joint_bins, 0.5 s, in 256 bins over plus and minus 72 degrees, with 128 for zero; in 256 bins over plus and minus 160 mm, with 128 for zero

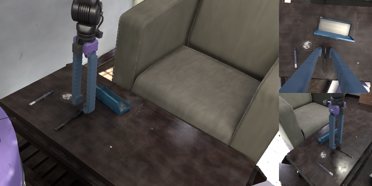R joints -43 75 90 1 14 30, 554 496 50, 0 1 -100, 23 -97 -1, 41. Torso joints 194. Camera 79 -287 856, 56 55 -62, 77 -61 15

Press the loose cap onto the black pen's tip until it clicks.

126 126 136 127 122 199 167 128
